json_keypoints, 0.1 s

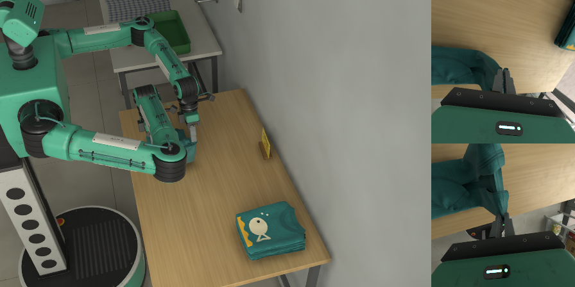R 417 -119 184, 0 -26 -97, -1 -97 26, 7. L 566 -117 186, 1 -25 -97, 0 -97 25, 4. Base. Camera 319 -1431 1438, 18 70 -69, 96 -27 -3
{"right": {"points": [417.0, -87.7, 299.9, 417.4, -105.6, 180.5, 417.2, -131.5, 187.3]}, "left": {"points": [565.3, -86.9, 301.9, 566.3, -129.1, 188.9, 566.3, -105.8, 182.8]}, "base": [0.0, 0.0, 0.000]}

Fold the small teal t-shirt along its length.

{"right": {"points": [417.7, -59.7, 293.1, 417.4, -84.2, 174.9, 417.3, -108.6, 182.7]}, "left": {"points": [564.6, -58.3, 293.7, 565.4, -106.4, 183.1, 565.4, -83.2, 175.7]}}
